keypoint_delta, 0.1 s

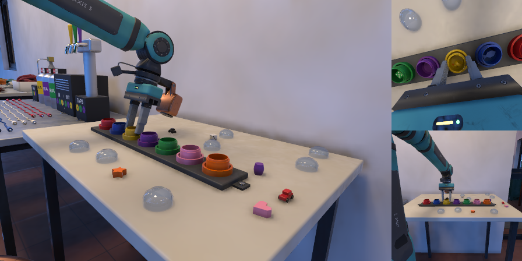R -164 151 637, -22 95 -22, -71 0 71, 42. Camera 191, 1 23 97, 100 -4 0

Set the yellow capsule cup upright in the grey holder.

R498491499501502505507502498
